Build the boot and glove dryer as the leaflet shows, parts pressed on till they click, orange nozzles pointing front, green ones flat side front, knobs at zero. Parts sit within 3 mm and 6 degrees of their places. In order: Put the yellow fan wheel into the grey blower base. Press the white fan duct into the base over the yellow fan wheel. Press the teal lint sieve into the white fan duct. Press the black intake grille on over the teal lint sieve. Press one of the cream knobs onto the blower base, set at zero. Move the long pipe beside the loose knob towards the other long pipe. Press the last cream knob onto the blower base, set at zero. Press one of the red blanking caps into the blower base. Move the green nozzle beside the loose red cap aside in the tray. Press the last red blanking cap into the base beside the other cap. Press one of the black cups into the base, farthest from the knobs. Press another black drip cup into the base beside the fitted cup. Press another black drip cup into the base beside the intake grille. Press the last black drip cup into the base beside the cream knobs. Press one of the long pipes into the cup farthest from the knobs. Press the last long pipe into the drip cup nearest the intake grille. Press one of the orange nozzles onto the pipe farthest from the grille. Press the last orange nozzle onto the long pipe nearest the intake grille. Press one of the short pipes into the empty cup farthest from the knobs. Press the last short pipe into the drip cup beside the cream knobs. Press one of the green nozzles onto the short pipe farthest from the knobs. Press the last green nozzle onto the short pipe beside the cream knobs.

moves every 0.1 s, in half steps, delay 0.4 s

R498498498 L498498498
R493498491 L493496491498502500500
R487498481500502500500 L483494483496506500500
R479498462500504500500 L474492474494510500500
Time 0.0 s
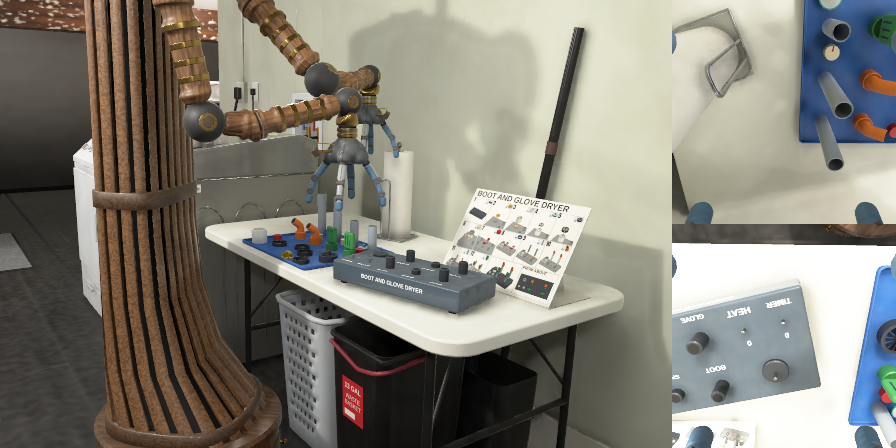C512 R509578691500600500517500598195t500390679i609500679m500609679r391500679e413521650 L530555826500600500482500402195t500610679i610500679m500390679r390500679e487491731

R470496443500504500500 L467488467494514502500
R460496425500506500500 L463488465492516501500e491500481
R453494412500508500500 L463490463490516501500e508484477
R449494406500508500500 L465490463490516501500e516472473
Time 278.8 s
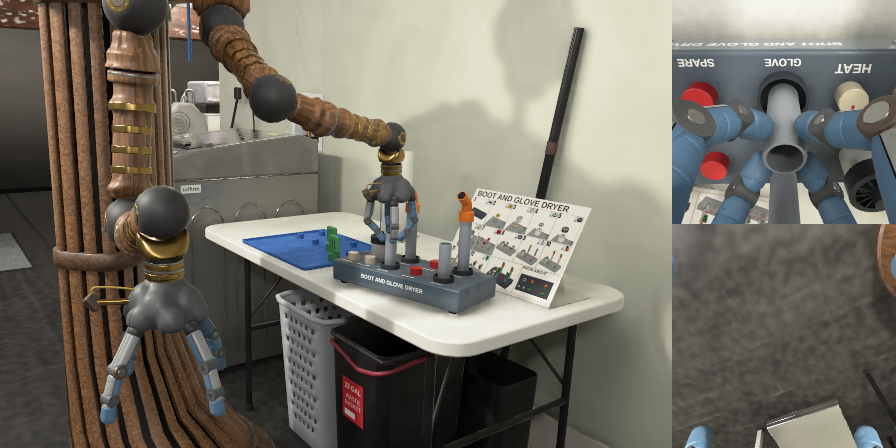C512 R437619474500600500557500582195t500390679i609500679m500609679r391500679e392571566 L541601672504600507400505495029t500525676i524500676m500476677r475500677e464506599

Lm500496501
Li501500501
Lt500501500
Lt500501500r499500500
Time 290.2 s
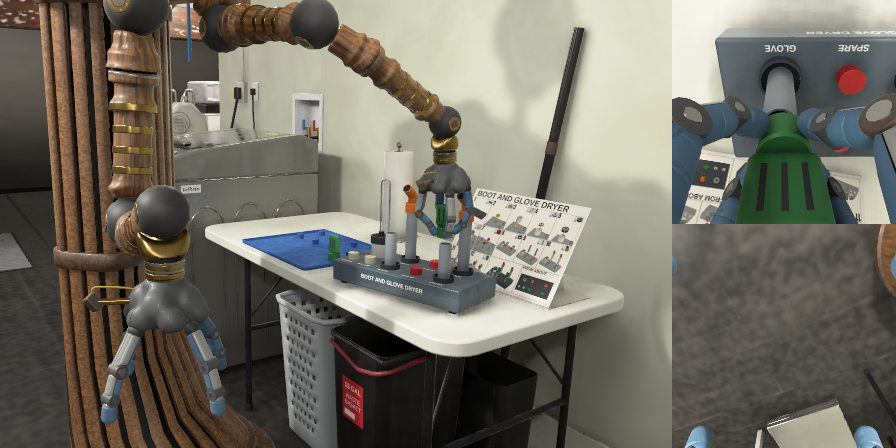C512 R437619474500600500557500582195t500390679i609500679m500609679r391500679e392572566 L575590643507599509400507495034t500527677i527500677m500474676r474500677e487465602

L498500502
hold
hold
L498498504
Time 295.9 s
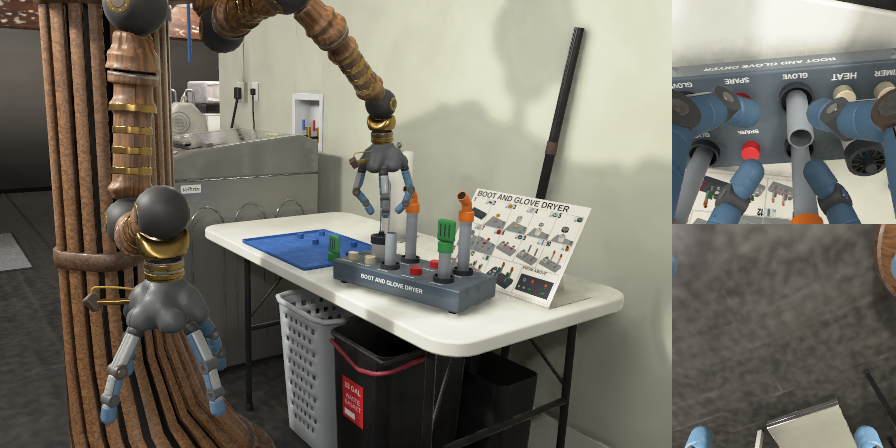C512 R437619474500600500557500582195t500390679i609500679m500609679r391500679e392572566 L533579661508599507400507504055t500537678i538500679m500463678r463500679e472448593

L441532588
L448530592500504500500
L456530595500504500500
L462530597500504498500e546588550
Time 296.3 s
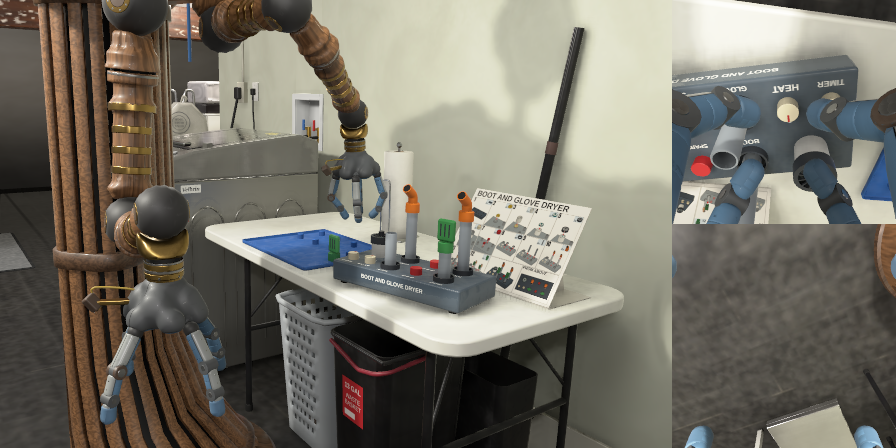C512 R437619474500600500557500582195t500390679i609500679m500609679r391500679e392572566 L516586676508599508401508507055t500537678i538500679m500463678r463500679e473459593

L468530600500504498500e549586560
L474528602500504500500e549586568
L482528603500504500500e548582576
L488528603500504498500e546578582
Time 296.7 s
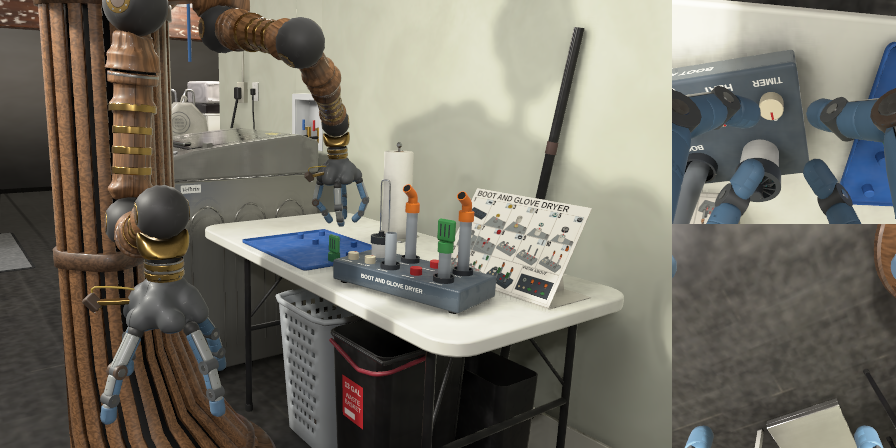C512 R437619474500600500557500582195t500390679i609500679m500609679r391500679e392572566 L505593696509599508401508511055t500537678i538500679m500463678r463500679e481478599

L491526606502504498500e541572588
L495526606502504498500e537566591
L500526602500504498500e533560591
L503528589500504498500e524550580
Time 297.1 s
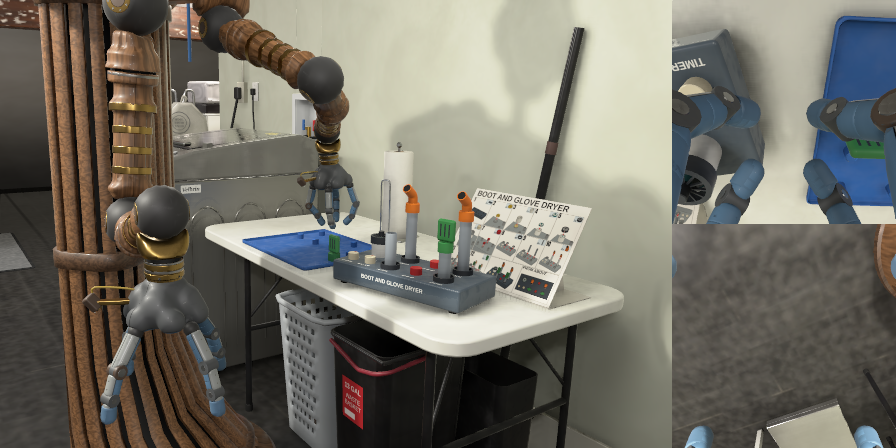C512 R437619474500600500557500582195t500390679i609500679m500609679r391500679e392572566 L500599718509599507401508514055t500537678i538500679m500463678r463500679e492497615

L504530571e513540563
L502530544e505528539
L500524522502500498500e499518518
L499512508e496508504
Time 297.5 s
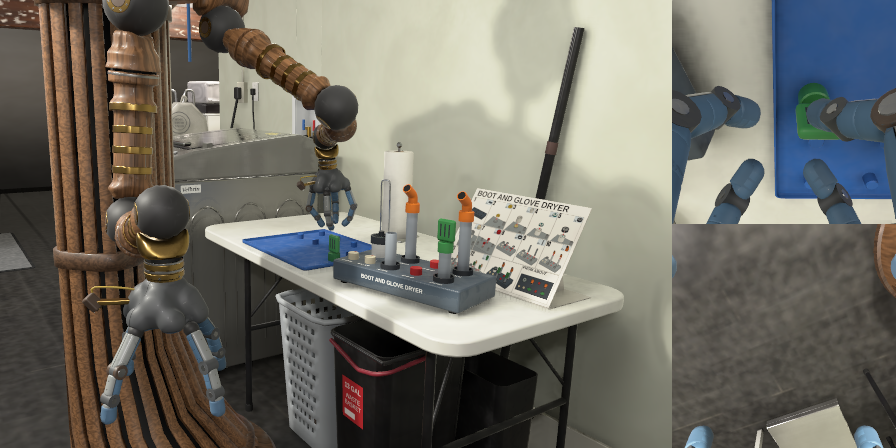C512 R437619474500600500557500582195t500390679i609500679m500609679r391500679e392572566 L499605741510599507402509517055t500537678i538500679m500463678r463500679e501512635

Le498500498
L498500500
hold
L498504502
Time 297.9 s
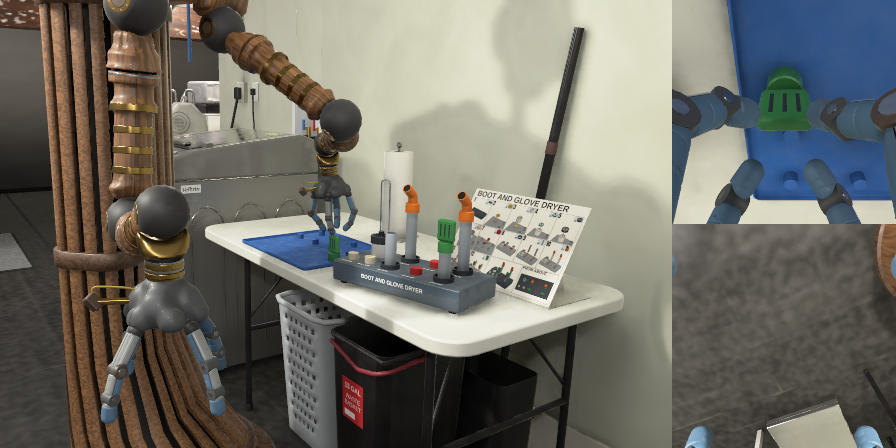C512 R437619474500600500557500582195t500390679i609500679m500609679r391500679e392572566 L500612751511599507402509519055t500537678i538500679m500463678r463500679e503519646

L498522500
L498542500
L498556502e489520507
L498566502e487522509
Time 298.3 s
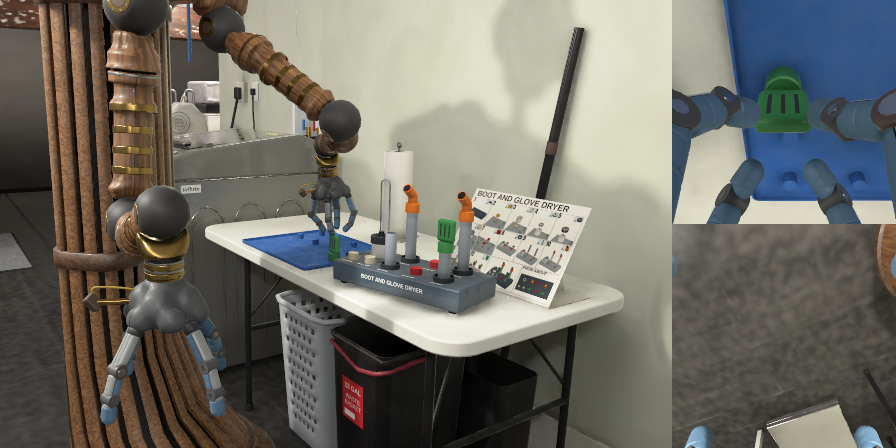C512 R437619474500600500557500582195t500390679i609500679m500609679r391500679e392572566 L500612751511599508402510519055t500537678i538500679m500463678r463500679e502519646

L498568502e485524511
L498562500e487522509
L498544500e490518505
L498526500e494510504
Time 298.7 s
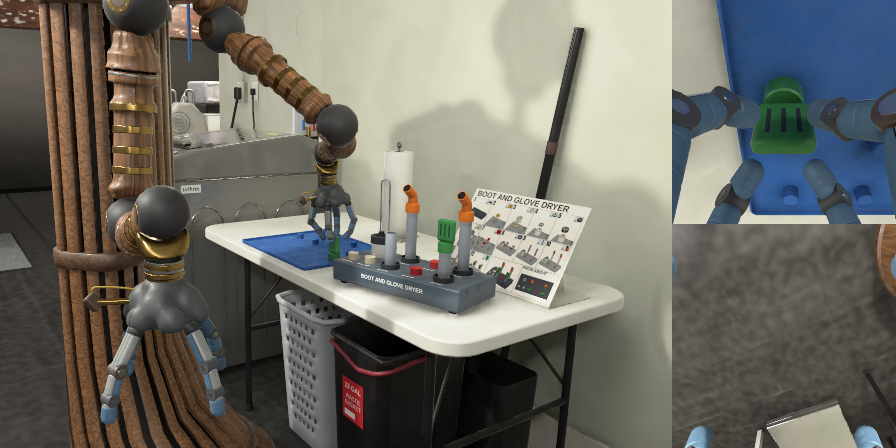C512 R437619474500600500557500582195t500390679i609500679m500609679r391500679e392572566 L500621751511599508402509519055t500537678i538500679m500463678r463500679e501523647

L498512500
hold
hold
Lt500498500i497500500m500502500r503500500
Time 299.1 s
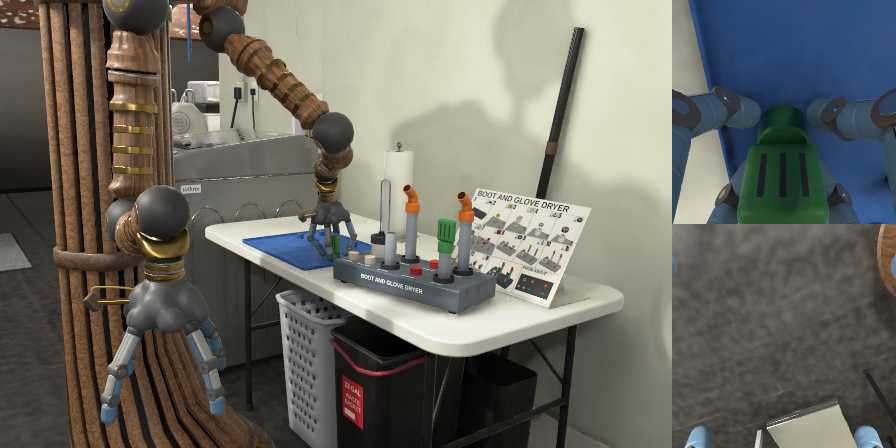C512 R437619474500600500557500582195t500390679i609500679m500609679r391500679e392572566 L500634751511599508402510519055t500537678i538500679m500463678r463500679e498528649

Lt500492500i492500500m500508500r509500500
Lt500491500i492500500
Lt500494498i489500496m500510497r511500496
Lt500499500i498500500m500501500r502500500
Lt500499500i498500500m500501500r502500500
